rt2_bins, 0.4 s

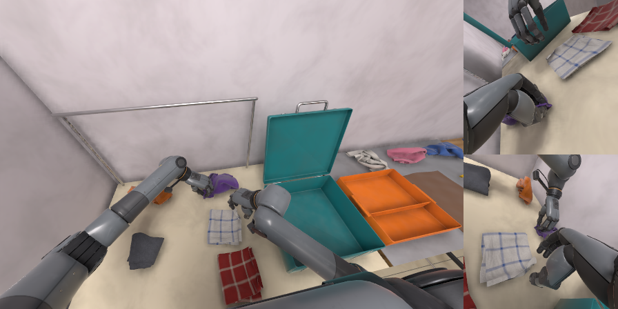R 393 -94 96, 0 0 -100, 81 58 0, 44, tips 16 16 123, 26 77 124, 6 78 125, -15 78 121. L 541 50 19, 0 -6 -100, 19 98 -6, 2, tips 18 -42 121, 25 -58 123, 6 -61 123, -14 -58 121. Base. Head -10 45. Camera 129 -14 681, 70 -12 -71, -17 -98 0

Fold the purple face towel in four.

0 128 128 128 128 128 128 138 128 128 128 128 128 128 128 128 128 128 128 128 128 127 128 128 128 128 255 128 125 128 127 130 128 128 130 128 128 130 128 128 128 128 128 128
